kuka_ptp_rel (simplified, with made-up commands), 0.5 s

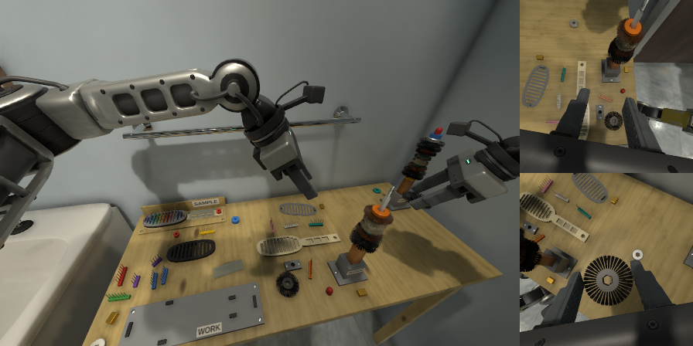R joints 115 63 -117 92 -59 62 -45, 504 -274 965, 22 45 -86, 91 -42 1, 57. L joints 101 35 -84 111 -75 62 -4, 405 -13 1033, 10 -57 -81, -98 -17 0, 41. Torso joints 356. Base. Camera 126 19 1246, 80 17 -58, 21 -98 0

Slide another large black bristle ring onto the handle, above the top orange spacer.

R: PTP_REL {A1 10.11, A2 2.60, A3 4.77, A4 10.24, A5 5.79, A6 13.40, A7 -1.74}
R: GRIP(53.0)
L: PTP_REL {A1 0.07, A2 0.91, A3 0.20, A4 0.18, A5 0.51, A6 0.56, A7 -0.74}
